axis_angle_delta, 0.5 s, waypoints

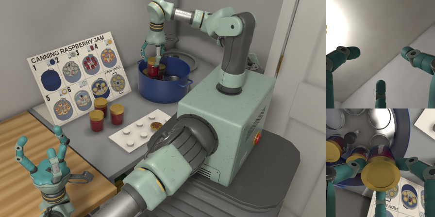R 524 -420 189, 1 4 -100, 20 98 4, 52, tips 0 -34 146, 29 17 146, -30 17 146. L 301 390 395, 0 0 100, 11 -99 0, 72, tips 0 43 147, 38 -22 147, -39 -22 147. Base. Camera -213 763 926, 40 -71 -58, -85 -53 6

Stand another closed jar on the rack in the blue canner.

right position: -0.1 -0.1 -7.3; rotation: 0.17 -0.16 -0.97 0.4; gripper: 3.7; thumb: 0.0 1.7 -0.6; index: -2.1 -1.2 -0.9; middle: 2.1 -1.3 -0.9
left position: 0.0 0.0 0.0; rotation: -1.00 0.07 -0.06 0.1; gripper: 7.2; thumb: 0.0 -0.1 0.0; index: 0.0 0.0 0.0; middle: 0.1 0.0 0.0
base: 0.0 0.0 0.0
